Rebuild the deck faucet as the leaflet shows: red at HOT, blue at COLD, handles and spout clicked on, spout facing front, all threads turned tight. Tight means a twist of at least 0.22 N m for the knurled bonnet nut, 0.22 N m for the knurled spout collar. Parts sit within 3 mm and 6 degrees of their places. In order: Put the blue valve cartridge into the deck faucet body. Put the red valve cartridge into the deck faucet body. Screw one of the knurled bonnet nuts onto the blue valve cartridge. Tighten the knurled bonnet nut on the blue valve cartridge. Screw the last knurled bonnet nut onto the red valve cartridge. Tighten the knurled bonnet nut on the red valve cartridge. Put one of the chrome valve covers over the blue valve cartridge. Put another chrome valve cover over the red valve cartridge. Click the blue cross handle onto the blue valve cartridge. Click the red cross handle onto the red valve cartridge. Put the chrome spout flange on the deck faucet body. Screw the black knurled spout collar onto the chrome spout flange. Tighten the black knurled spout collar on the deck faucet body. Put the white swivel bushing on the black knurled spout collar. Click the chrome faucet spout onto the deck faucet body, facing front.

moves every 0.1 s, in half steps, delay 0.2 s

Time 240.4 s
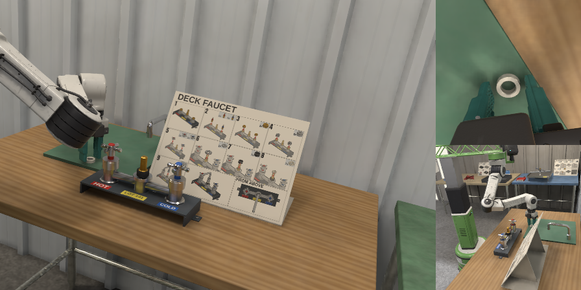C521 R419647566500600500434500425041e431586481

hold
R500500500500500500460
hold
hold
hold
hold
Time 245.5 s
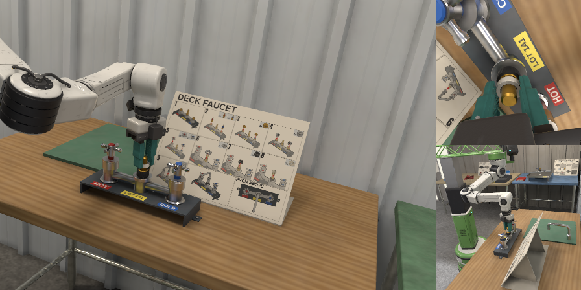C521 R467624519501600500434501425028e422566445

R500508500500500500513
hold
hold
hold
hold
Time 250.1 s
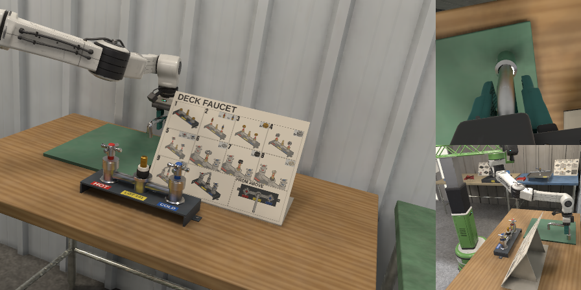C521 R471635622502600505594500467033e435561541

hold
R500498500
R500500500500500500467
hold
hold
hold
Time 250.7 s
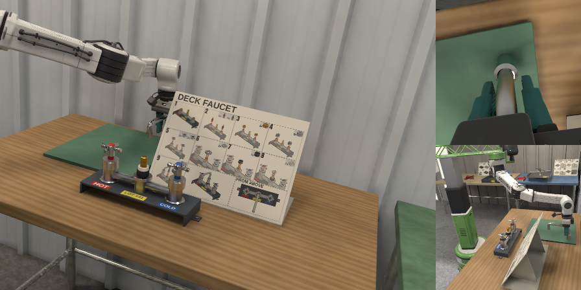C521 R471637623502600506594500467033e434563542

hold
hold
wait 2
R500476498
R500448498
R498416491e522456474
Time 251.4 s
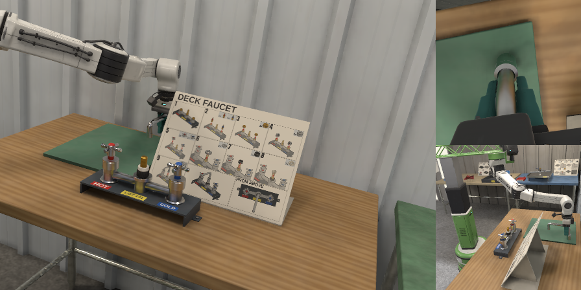C521 R471637623502600506594500467022e434563542

R494400480e529446461
R489396455e534450436
R482404431e535458414
R479422407e533468397
R476438393497500503500e525470385
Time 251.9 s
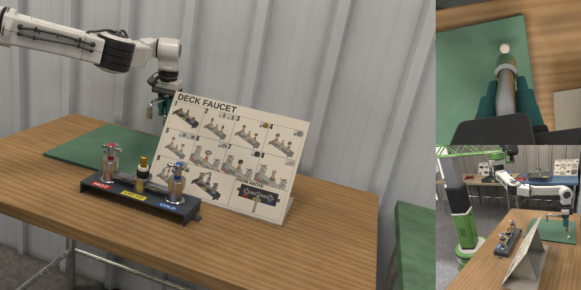C521 R470617618503600506594499467022e440553533

R476452384
R479458381495500503500
R482468377e500488387
R486474376496502501500e492488386
R488480375e484492386
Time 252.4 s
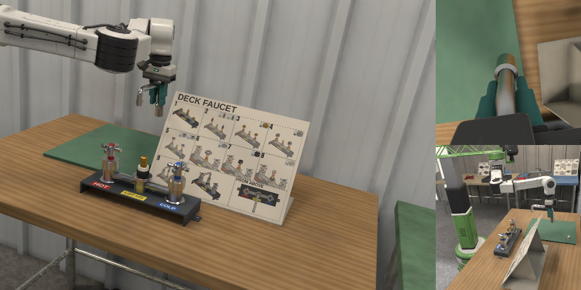C521 R464601591502600505594500467022e446547503

R490484375497500503500e476490384
R495490372495500503500
R499494371495502503500
R503498374
R505502374498500502500e449500403
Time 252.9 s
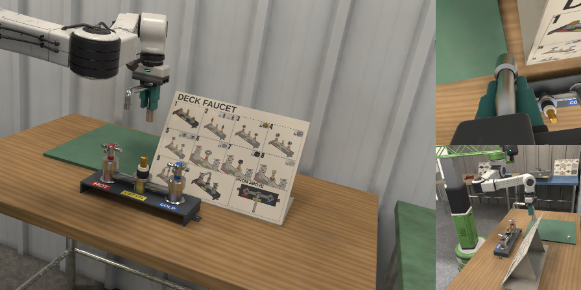C521 R462597558501600503594500466022e442545473

R508508377496500501500e446500410
R511514384e444502418
R511522402498502502500
R510524424
R506526454
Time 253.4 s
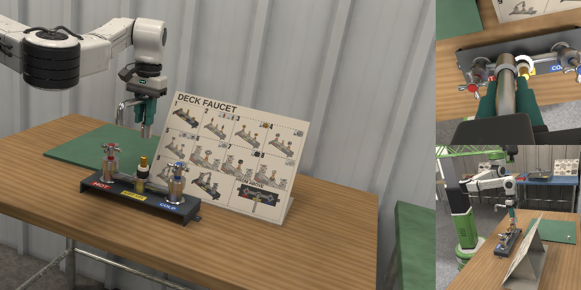C521 R464598526500600501594500466022e428546447

R502526480
R501516494
hold
hold
hold
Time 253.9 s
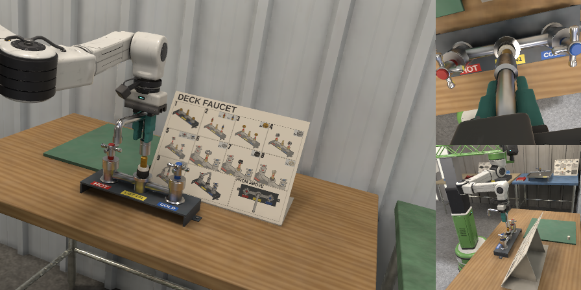C521 R466605515500600500594500465022e422550440

R500500502
R500502502498500502500
R500506502
R500508500
R500510500
R500510500
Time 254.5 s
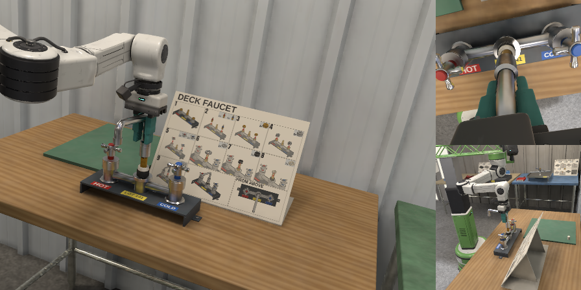C521 R466606515499600499594500465022e423550441

R500510500
R500510500
R500510500
R498510500
R498510500
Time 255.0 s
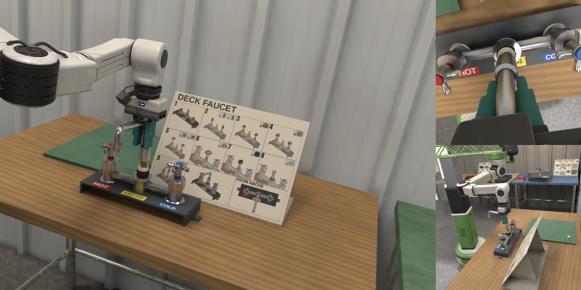C521 R466609515499600499594500465022e422552441

R500510500
R500510500
R500510500
R500510500
R500510500
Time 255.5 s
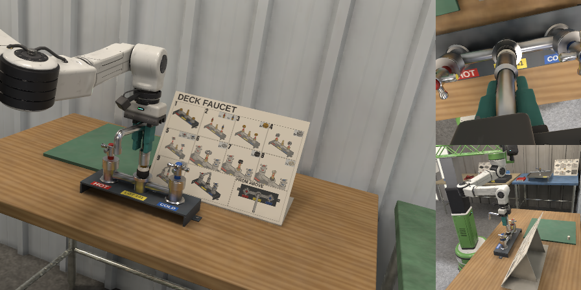C521 R466612515499600499594500465022e422554441

R500510500e500500500
R500514500e500502500
R500518500e500508502
R500522500e500510502
hold
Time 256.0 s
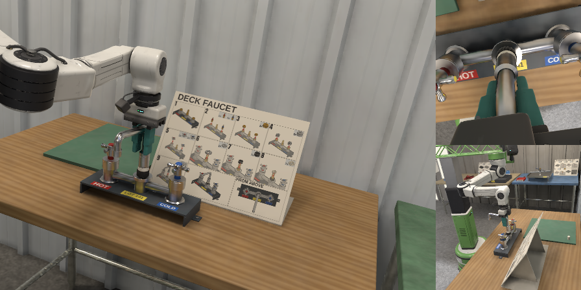C521 R466613515500600500594500465022e422555441

R500518502
R500514502
R500508502
R500504502
R500498502
R500494502
hold
R500492502
hold
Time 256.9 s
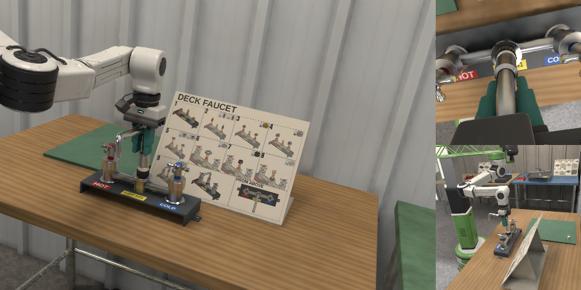C521 R466613515500600499594500465022e422555441

hold
R500496502
R500498502500500502511
R500500502
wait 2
R500496500
R500484500
R500468500
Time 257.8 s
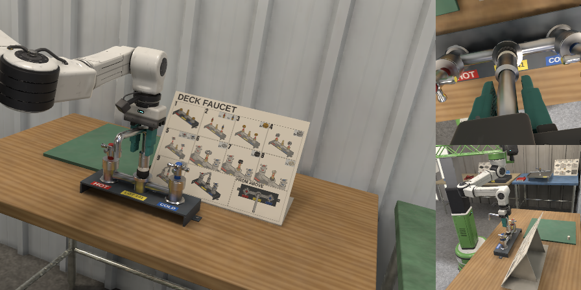C521 R465613515499600499594501465033e422555441

R500446498
R500428500e505456497
R500414500e505446497
R498410500500500500500e506446501
R498414500e504446499
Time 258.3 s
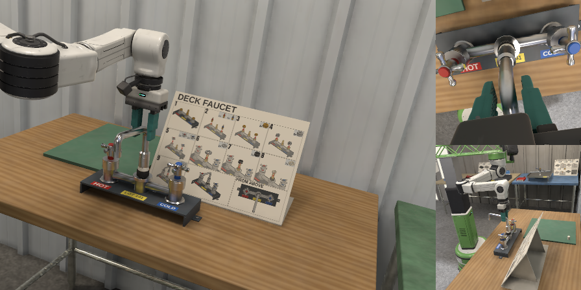C521 R466600515499600499594501465033e423549441

R500420500
R500434500
R500450500e501452504
R500470500e498452502
R500482498e494460499
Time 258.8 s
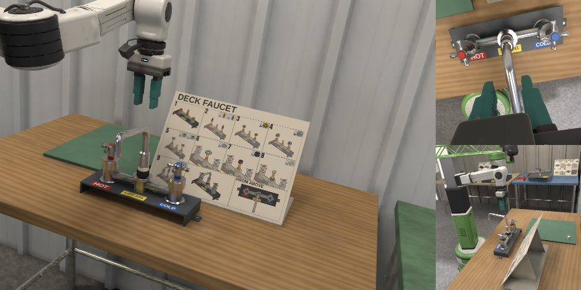C521 R465580515499600499594500465033e424535441

R500492500
hold
hold
hold
hold
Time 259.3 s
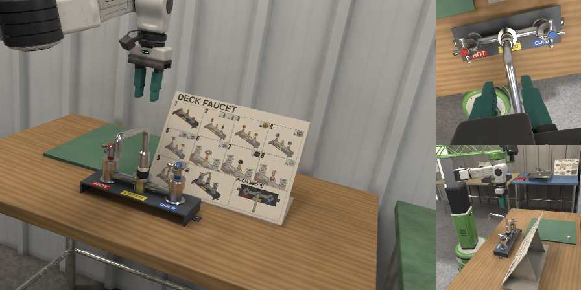C521 R466577515499600499594500465033e423528441

hold
hold
hold
hold
hold
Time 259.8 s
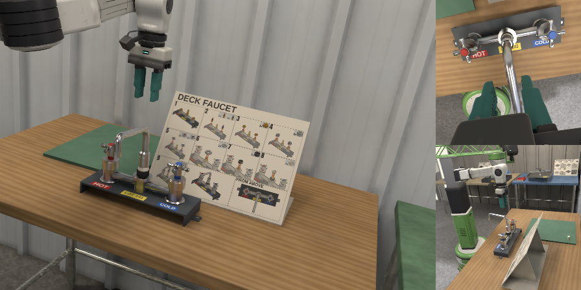C521 R466577515499600499594501465033e423528441

hold
hold
hold
hold
hold
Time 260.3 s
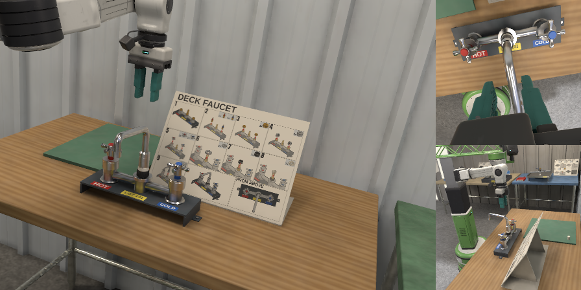C521 R466577515499600499594501465033e423528441

done
